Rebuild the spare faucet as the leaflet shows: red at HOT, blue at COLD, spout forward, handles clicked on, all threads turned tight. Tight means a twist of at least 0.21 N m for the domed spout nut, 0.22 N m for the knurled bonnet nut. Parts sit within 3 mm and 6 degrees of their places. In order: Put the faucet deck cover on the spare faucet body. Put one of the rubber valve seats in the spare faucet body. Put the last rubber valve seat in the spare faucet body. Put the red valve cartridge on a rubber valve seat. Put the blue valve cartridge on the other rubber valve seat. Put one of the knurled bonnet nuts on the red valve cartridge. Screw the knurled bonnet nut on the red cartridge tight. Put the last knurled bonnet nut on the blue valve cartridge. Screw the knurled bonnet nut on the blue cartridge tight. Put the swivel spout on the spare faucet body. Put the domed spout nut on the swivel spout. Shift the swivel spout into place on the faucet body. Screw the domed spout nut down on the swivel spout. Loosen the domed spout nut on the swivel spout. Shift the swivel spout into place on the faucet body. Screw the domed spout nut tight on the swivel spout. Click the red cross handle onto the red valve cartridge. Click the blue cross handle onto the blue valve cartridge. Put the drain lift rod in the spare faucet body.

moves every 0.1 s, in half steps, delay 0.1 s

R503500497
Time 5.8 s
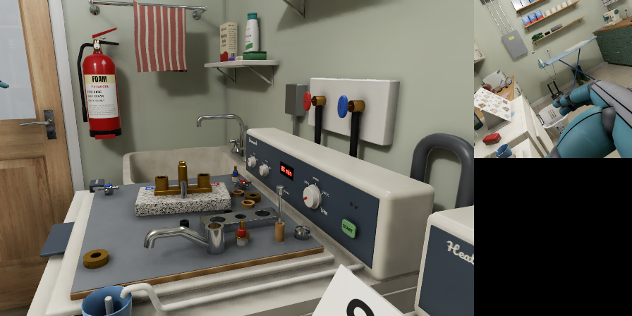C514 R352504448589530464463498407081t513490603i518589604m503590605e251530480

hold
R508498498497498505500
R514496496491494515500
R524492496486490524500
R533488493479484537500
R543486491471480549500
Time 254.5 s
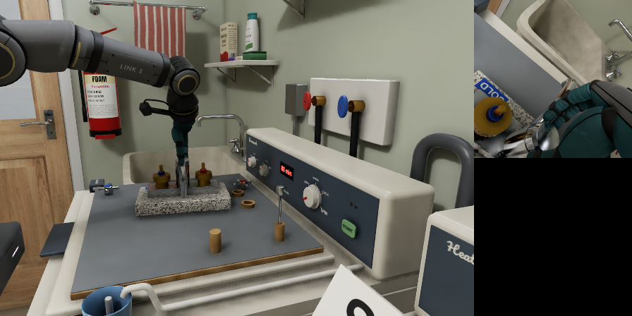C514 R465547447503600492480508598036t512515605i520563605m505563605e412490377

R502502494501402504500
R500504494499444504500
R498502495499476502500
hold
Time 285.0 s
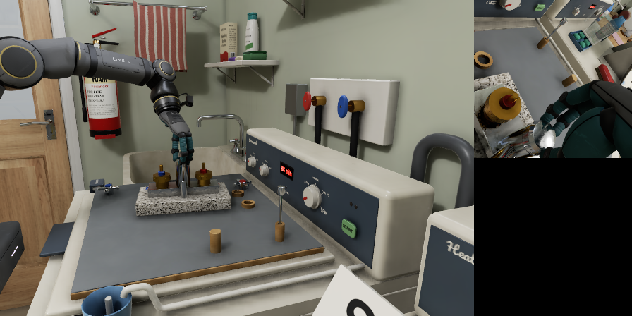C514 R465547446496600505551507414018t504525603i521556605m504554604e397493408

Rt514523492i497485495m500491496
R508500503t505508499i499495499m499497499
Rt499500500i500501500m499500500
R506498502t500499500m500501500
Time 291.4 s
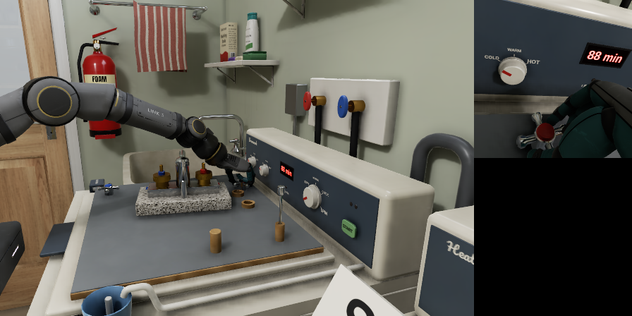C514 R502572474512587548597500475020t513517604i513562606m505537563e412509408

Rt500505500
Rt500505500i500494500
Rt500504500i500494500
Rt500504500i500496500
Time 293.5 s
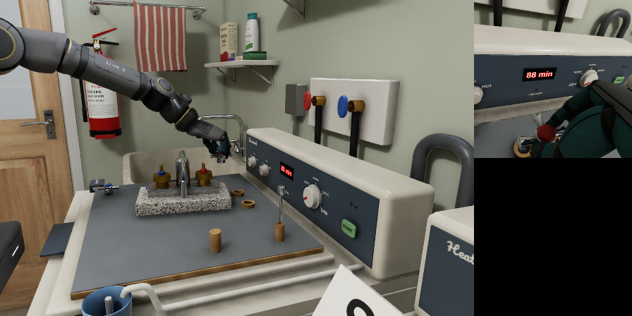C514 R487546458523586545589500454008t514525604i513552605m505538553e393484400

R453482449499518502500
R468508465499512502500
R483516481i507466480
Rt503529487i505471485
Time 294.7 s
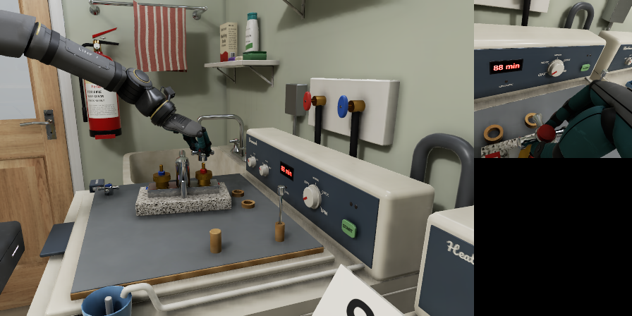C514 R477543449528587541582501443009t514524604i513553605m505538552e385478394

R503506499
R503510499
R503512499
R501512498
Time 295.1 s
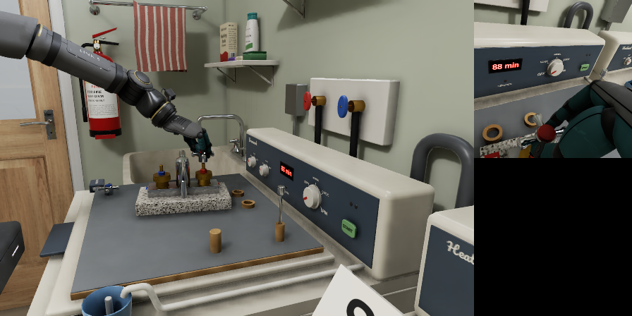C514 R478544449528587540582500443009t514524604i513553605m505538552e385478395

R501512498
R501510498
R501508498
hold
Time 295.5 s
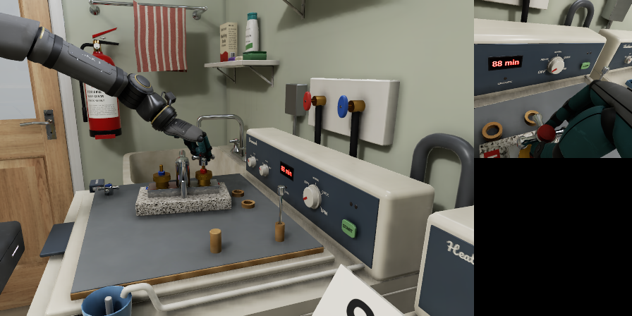C514 R478546449528587540582500443009t514524604i513553605m505538552e385479396

hold
hold
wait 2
R501504498
R501510498
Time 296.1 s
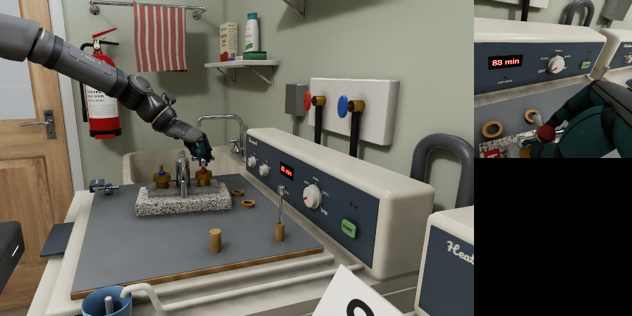C514 R478547449528587540582500443009t514524604i513553605m505538552e385479396

R501516498
R501518498
R501520498t500519493i503482493m500500501
R503524499499500502500t500523492i504478491
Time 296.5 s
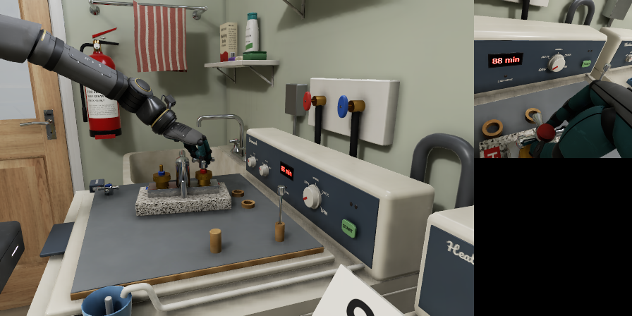C514 R478548449529587541582500443009t515524604i513552605m505538552e385479397

R503524499t501526489i505475488
Rt501529487i505472486
Rt502532485i506469483
Rt502535482i506466480
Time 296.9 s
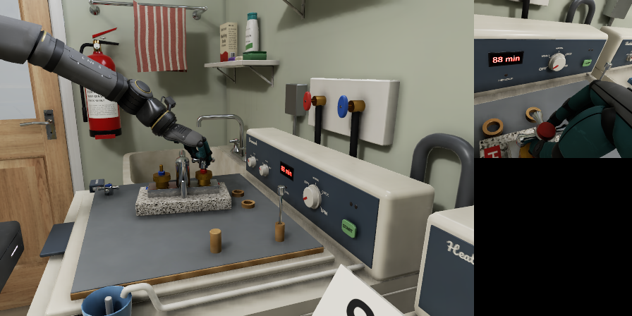C514 R478549449529587541582500443008t516525604i514552605m505538553e386479397

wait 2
R503506499
R503496499
R503490499
R501484498
R501484498
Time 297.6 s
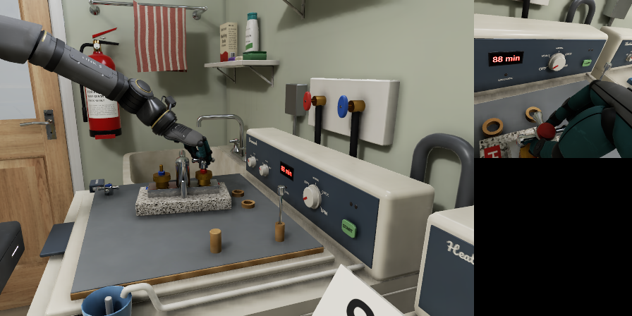C514 R478549449528587540582500443008t515525604i514552605m505538553e386479397

Rt503532485i506469483
Rt504535482i507466480
hold
hold
R499494496t502519493i503481492
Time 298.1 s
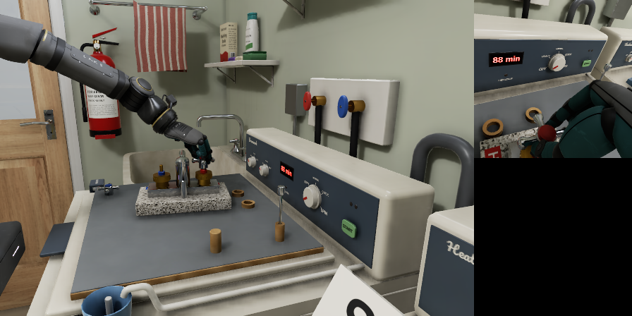C514 R478548449528587540582500443008t513525604i513552605m505538553e386479397

R499498496t501500500i500500501
Rt500499500i500501500
Rt500499500i500501500
Rt500499499i500501499
R499498496t500498499i500502499
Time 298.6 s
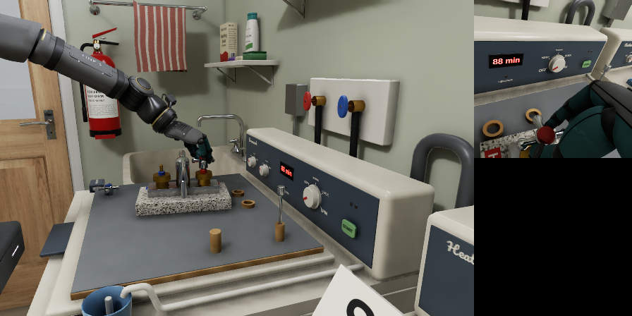C514 R478548449528587540582500443012t513522604i513554606m505538553e386479397

R496488492t500493500i500508500m500498503
R493474489i500508500m500499503
R487460484t500497500i500505500m500499506
R477450481m500500505
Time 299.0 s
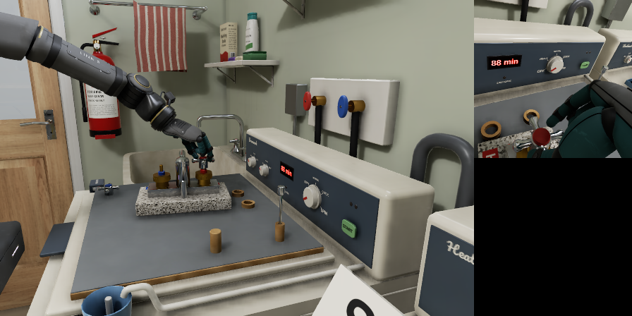C514 R477545448528587540582500443021t513516604i513561605m505537555e385478395

R449456488497498501500t500501500m500500505
R420470496497498503500m500500504
R395490508494498504500
R379504515493498506500
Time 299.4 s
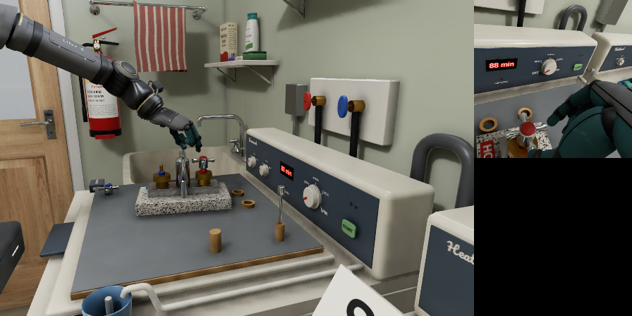C514 R469539446527588540582500443020t513517604i513562605m505536562e380475390

R373516522492498505500
R370522525492498505500
R369528527492498505500
R369530527492498505500
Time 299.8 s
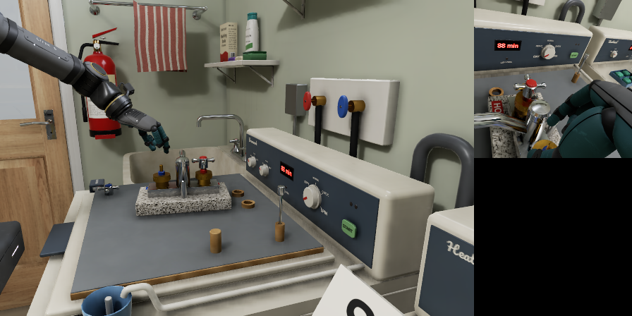C514 R448541450525590537583500444020t513517604i513562605m505536562e374472385

R370534529491498507500
R370536529491498507500
R374540530492498505500
R381542529492498505500
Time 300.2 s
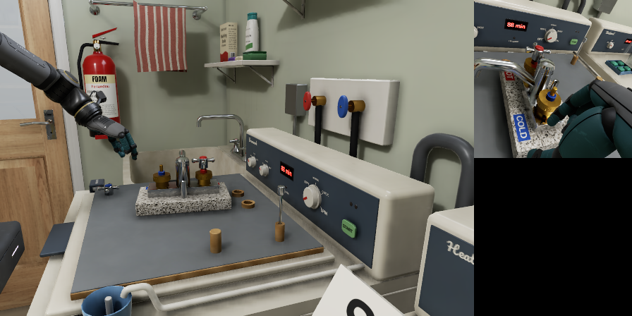C514 R428547454522592533584500445020t513517604i513562605m505536562e370472384

R396546528493498506500
R413548528494498504500
R444552524496498505500
R471550521
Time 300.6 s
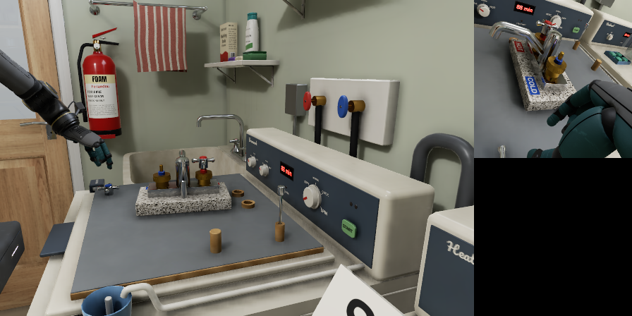C514 R411554458519594529584500446020t513517604i513562605m505536562e369473388

R491536512
hold
R502508501
hold
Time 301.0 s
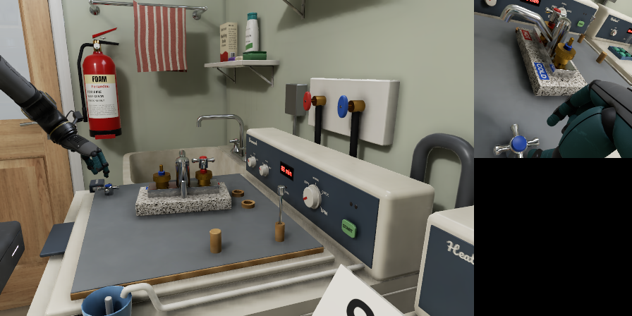C514 R408560461518594529584500446020t513517604i513562605m505536562e369474393

hold
hold
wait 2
R505514504
R509532512
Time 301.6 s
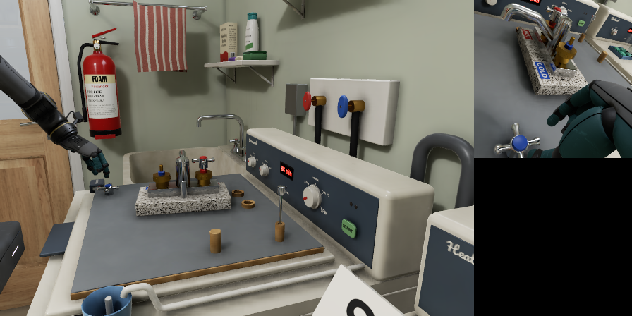C514 R409560461518594529584500446020t513517604i513562605m505536562e369474393

R513546516
R515552518
R512546513
R511538510
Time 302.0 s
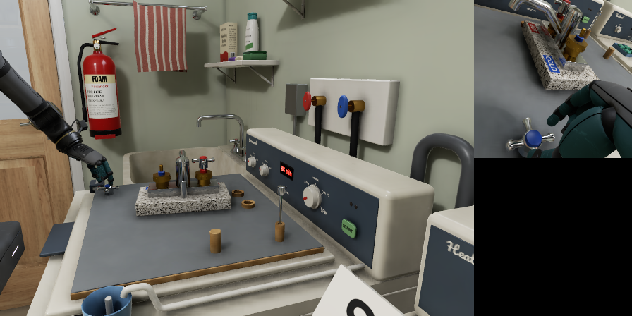C514 R410567463518594529584500446020t513517604i513562605m505536562e369477398

R507524505
hold
hold
hold
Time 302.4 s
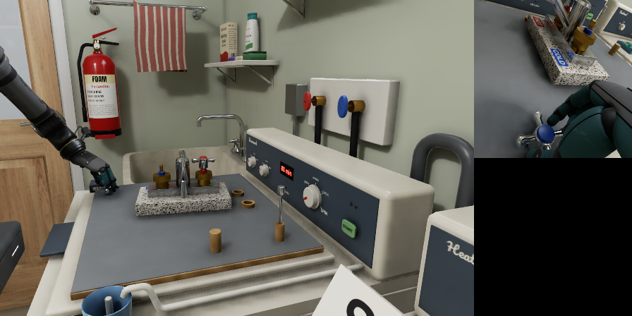C514 R411571465518594529584500446020t513517604i513562605m505536562e370479402

R503500499
hold
Rt499502500i500498500
Rt499504500i500496500
Rt500504500
R502498501t500504500i500496500
Rt500503500i500496500
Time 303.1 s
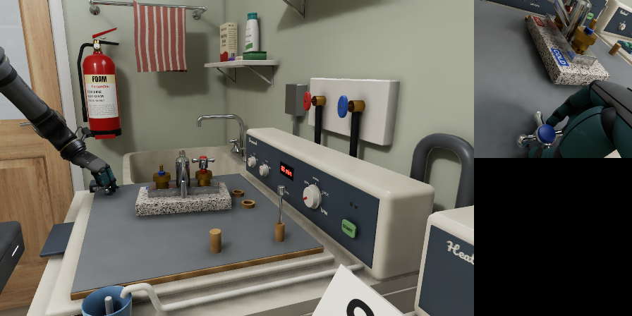C514 R411571465518594529584500446016t513520604i513559605m505536562e370479402

Rt500503500i500496500
Rt500503500i500496500
Rt500504500i500496500
Rt500499500i500499500
Rt501513496i502486495m500500499
Rt503527489i505473488m500500497
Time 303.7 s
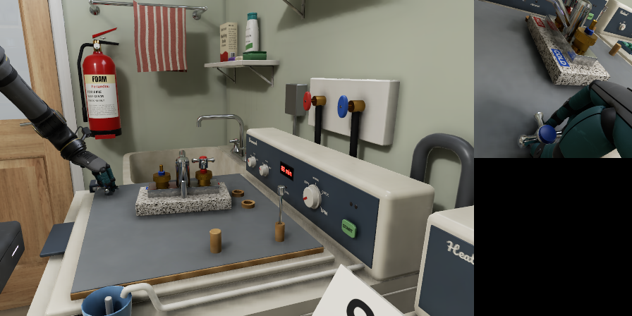C514 R411571465518594529584500446010t513523605i513555606m505536562e370479403

Rt505535482i507467481
R501498496m500500497
R503486497t504534482i507467481m500500497
R506472496
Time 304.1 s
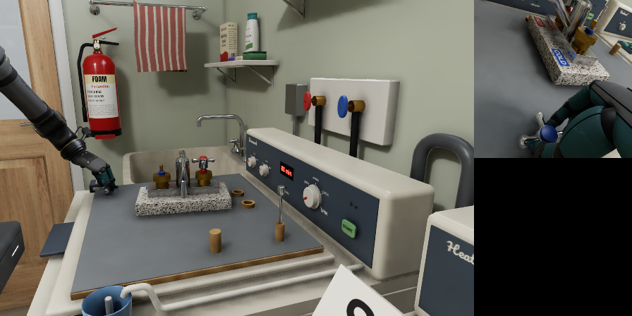C514 R411571465518594529584500446007t513526604i513553605m505536559e370479403

R517456489m500500497
R530446483
R550436474500502500500
R566430465t505533483m500500498
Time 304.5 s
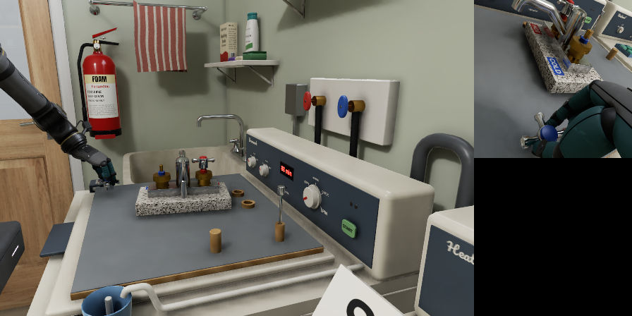C514 R413566464518594529584500446006t513526604i513553605m506536556e370477399

R582426457
R593424451500502500500
R600426447500504500500m500501499
R603428446
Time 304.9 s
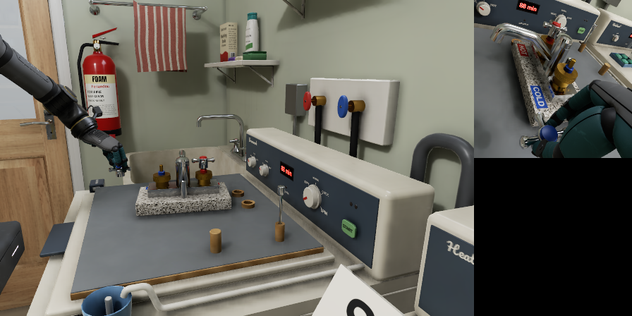C514 R424555458518594529584500446006t513526604i513553605m506536554e372474391

R603434446
R600442447500502500500
R593454451
R582470456500502500500
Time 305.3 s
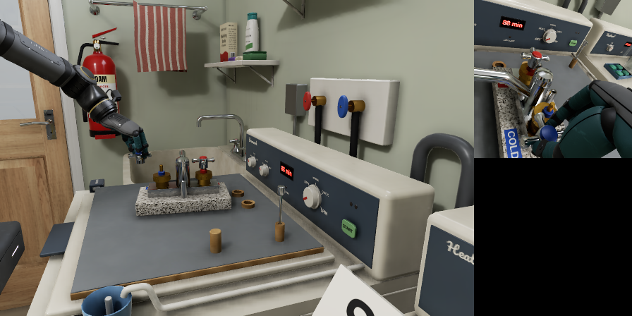C514 R440544450518594528583501444007t513526604i513553605m506537553e373472385

R561492467
R541512477
R522516487
hold
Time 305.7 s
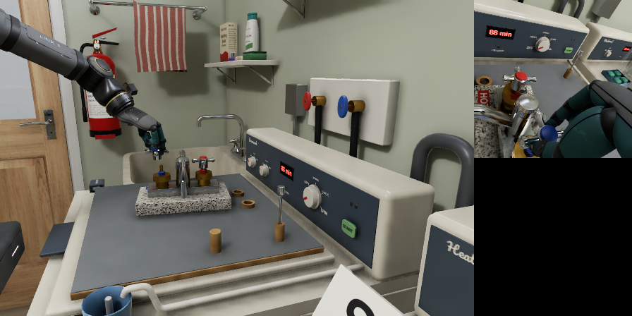C514 R451542445518594528583501444007t513526604i513553605m506537553e375472385

hold
hold
hold
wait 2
R504500501497508501500
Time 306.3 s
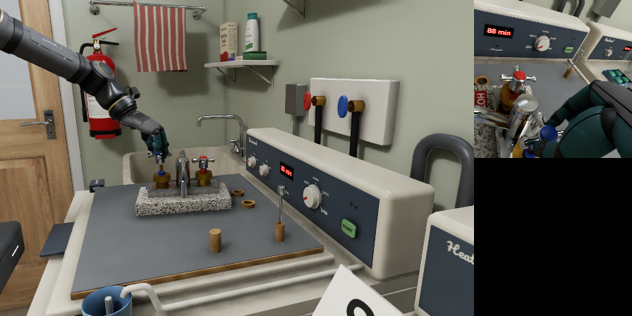C514 R452543444519594528583501444007t513526604i513553605m506537553e375472385

R505502504495514502500
R504508506495514502500
R503512503
R502512501
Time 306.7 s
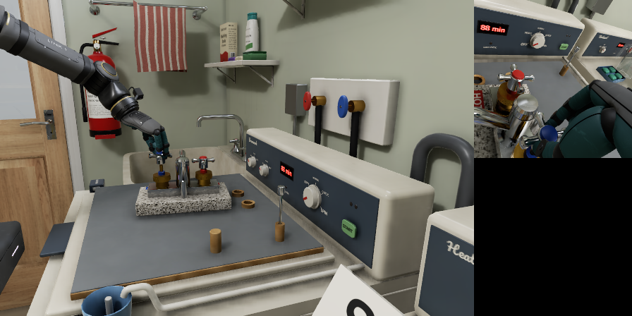C514 R453544445519595525579500439007t513526604i513553605m506537553e376473388

R503512499
R501512498
R501510498
hold
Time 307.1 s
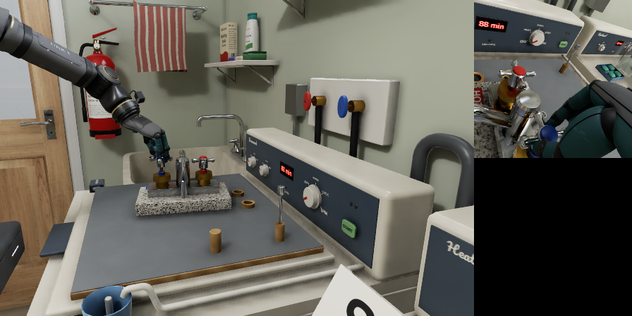C514 R453546445519595524579500438007t513526604i513553605m506537553e377474389

hold
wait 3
R503506499
R503510499
R501516498
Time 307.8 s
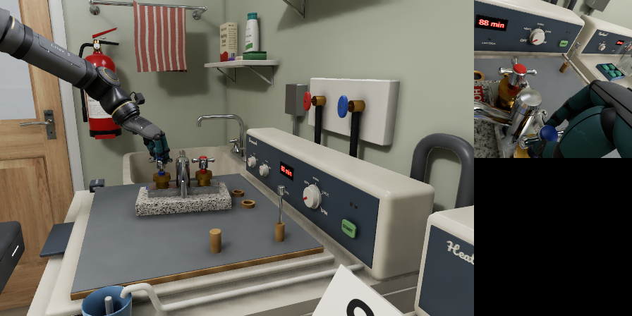C514 R453547445519595524579500438007t513526604i513553605m506537553e377474389

R501518498
R501522498
R501526498
hold
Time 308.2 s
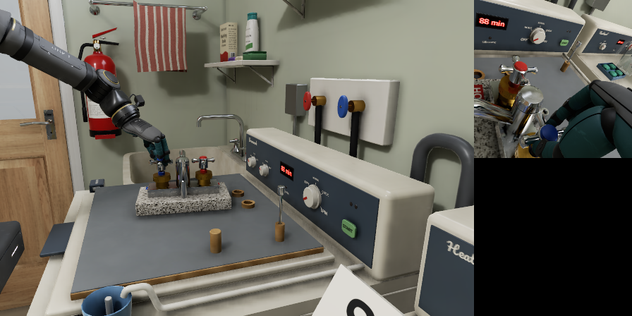C514 R453548445520595525579500438007t513526604i513553605m506537553e377474390

R503524499
hold
hold
hold
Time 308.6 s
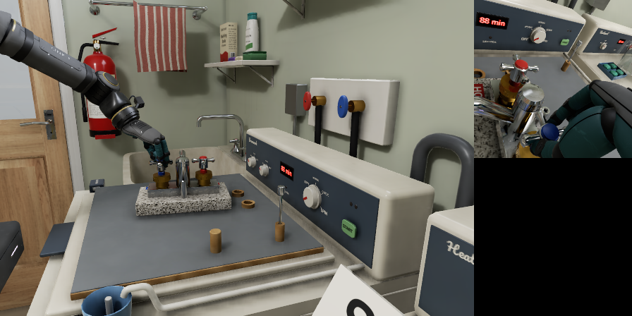C514 R453549445520595525579500438007t514526604i513552605m506537553e378474390

R501508498
R501496498
R501488498
R501484498
R501484498
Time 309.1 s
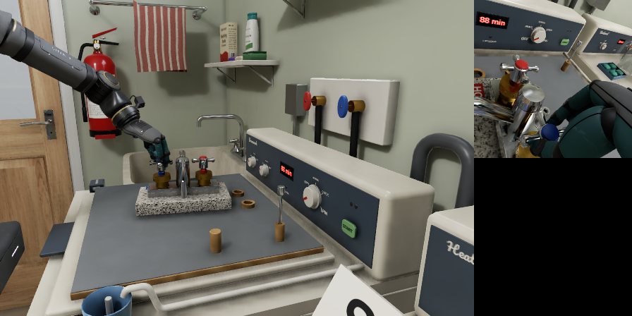C514 R453548445520595524579500438007t514526604i513552605m506537553e377474390

hold
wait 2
R501494496t502519493i503482493
R501498496t501500500i501500500
Rt500499500i500501500
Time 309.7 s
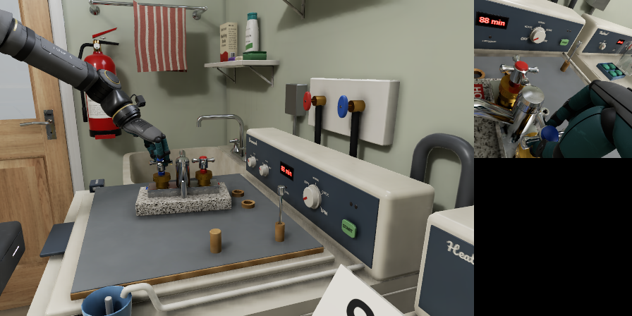C514 R453548445519595524578500438007t513525604i513553605m506537553e377474390

Rt500499500i500501500
Rt500499500i500502500
R499498497t500499500i500502500
R498486495t501493500i500507500m500499503
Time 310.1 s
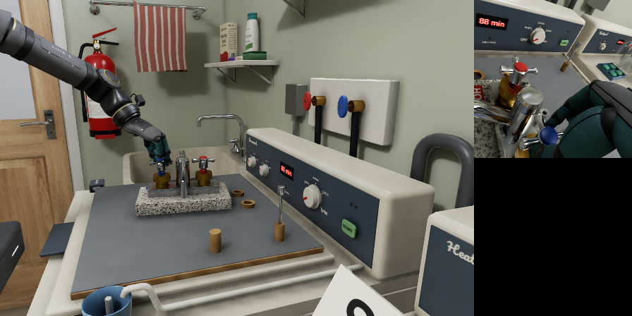C514 R453548445520595525579500438012t512522604i513555605m506537553e377474390

R496470492t501493500i500506500m500499506
R499452485499500502500t500495500i500504500m500499506
R506440477499498504500t500499500m500500505
R535442462494494504500m500500503
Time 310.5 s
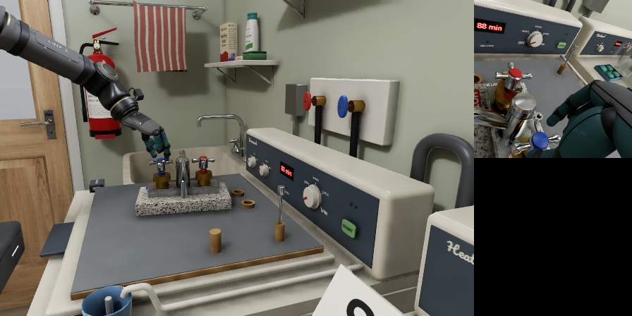C514 R453543444519595524579500438020t513516604i513561605m506536559e377473388

R567454446492488505500m500500502
R597468433489486507500
R615478425488484509500
R624486422486482510500
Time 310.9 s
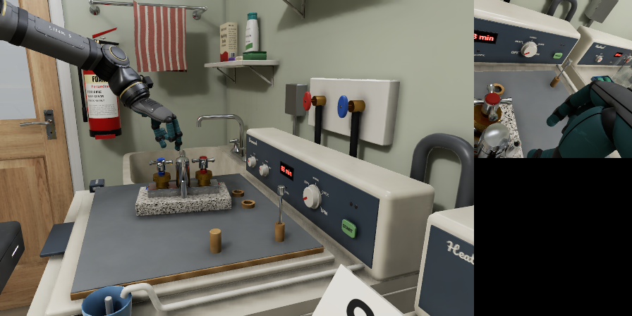C514 R463536436515597521582500443020t513517604i513561605m506536562e377473385

R627490421486482508500
R629494421486482508500m500500501
R629496421487482506500
R629500421487482506500
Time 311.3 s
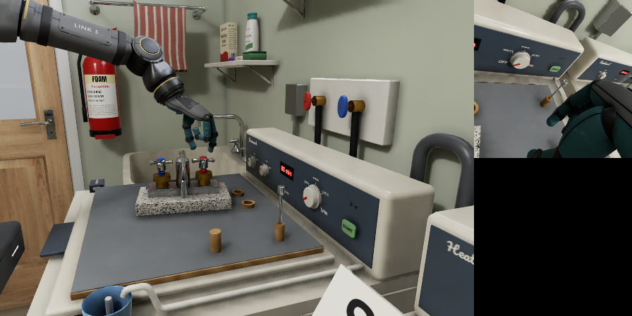C514 R482534424508599515587501451020t513517604i513561605m506536562e386476388

R629504421485482505500
R628508423485482505500
R625512426485482505500
R614518433487482506500
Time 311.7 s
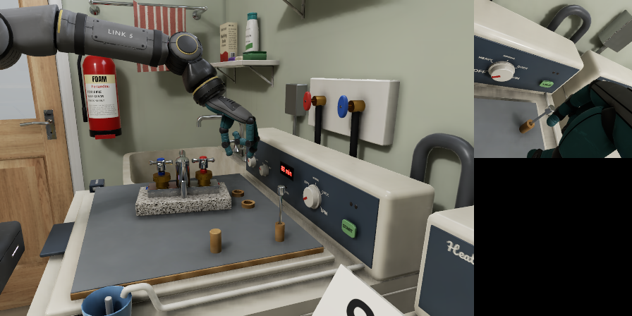C514 R503535412503600507591500460020t513517604i513561605m506536562e400483389

R601524439488486504500
R574534455490488503500
R550540469
R527532484
